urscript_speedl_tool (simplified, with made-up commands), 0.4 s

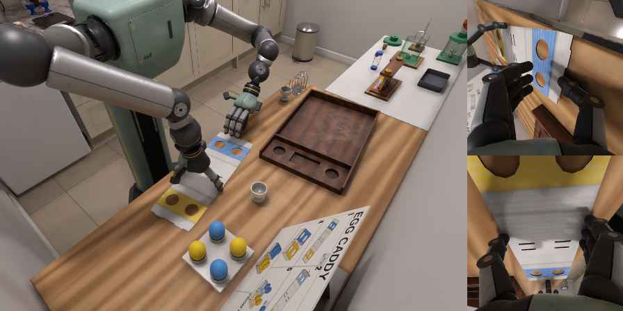R -103 681 548, 6 99 16, -88 -2 47, 123, tips 0 -72 144, 23 70 146, 0 69 147, -23 69 147. L 9 663 744, -35 68 -65, 33 74 59, 41, tips 0 30 144, 23 -28 147, 0 -28 147, -23 -28 147. Base. Camera 1579, 0 72 69, 100 0 0

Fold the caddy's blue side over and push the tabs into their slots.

right: speedl(in_tool([0.001, 0.000, 0.006, 0.00, 0.00, 0.00]), a=5)
right: rq_move(38)
right: set_thumb([0.000, 0.003, 0.003])
right: set_index([0.000, -0.002, 0.003])
right: set_middle([0.000, 0.000, 0.000])
right: set_ring([0.000, 0.000, 0.000])
left: speedl(in_tool([0.000, -0.037, -0.034, 0.00, 0.00, 0.00]), a=5)
left: rq_move(195)
left: set_thumb([0.000, -0.003, 0.001])
left: set_index([0.000, 0.000, 0.000])
left: set_middle([0.000, 0.000, 0.000])
left: set_ring([0.000, 0.000, 0.000])
set_base([0.000, 0.000, -0.002])
